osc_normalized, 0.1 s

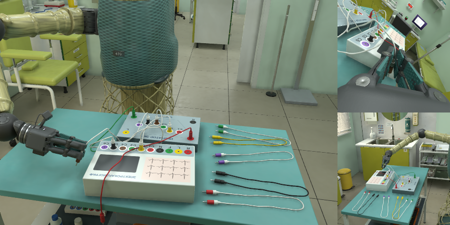R 851 142 121, -17 94 -28, 92 26 31, 12. Camera 1505 591 664, -85 -22 -48, -26 97 2

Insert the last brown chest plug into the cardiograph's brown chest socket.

[-0.026, -0.005, 0.088, -0.048, 0.017, -0.051, 1.00]
